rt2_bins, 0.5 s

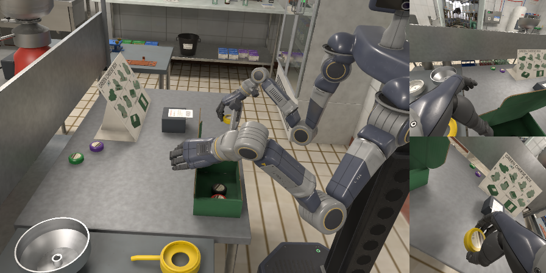R 434 -361 110, 0 -1 -100, 100 -4 0, 52, tips 15 10 125, 21 78 126, 4 77 126, -12 72 122, -27 73 109. L 596 195 296, 1 -66 -75, -100 -1 0, 96, tips 15 12 123, 21 -106 124, 4 -106 125, -12 -107 121, -28 -104 102. Base. Camera 628 972 840, -6 -85 -53, -100 3 6

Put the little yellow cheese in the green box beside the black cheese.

0 143 220 130 128 127 142 156 128 128 128 128 128 128 128 128 128 128 128 128 128 128 128 128 128 128 128 128 128 0 128 128 128 128 128 128 128 128 128 128 128 128 128 128 128 128 128 128
